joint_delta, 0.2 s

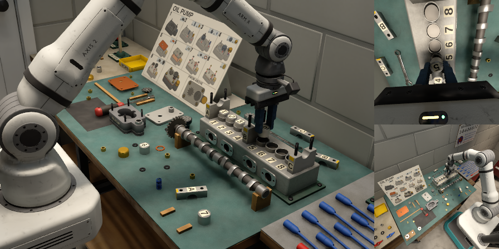R joints 10 37 92 0 51 -100, 636 -99 121, 0 0 -100, -100 0 0, 29. Torso joints 482. Base. Camera -135 -857 709, 50 72 -48, 83 -56 1

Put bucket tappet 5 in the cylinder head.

R498511504493484506491 B500500500
